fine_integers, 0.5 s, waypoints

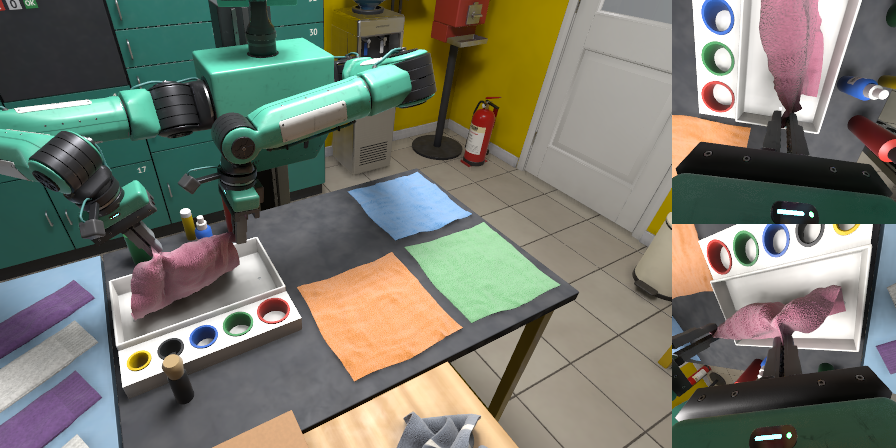R 461 -378 166, -1 35 -94, 1 -94 -35, 3. L 467 -219 140, 0 -11 -99, -100 -1 0, 8. Base. Camera 1124 -344 667, -70 37 -61, 46 89 1
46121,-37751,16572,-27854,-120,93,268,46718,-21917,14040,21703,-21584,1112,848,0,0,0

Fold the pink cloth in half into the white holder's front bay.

46384,-37740,17254,-27870,44,35,0,46877,-21849,14696,21661,-21634,1147,415,-2,6,2
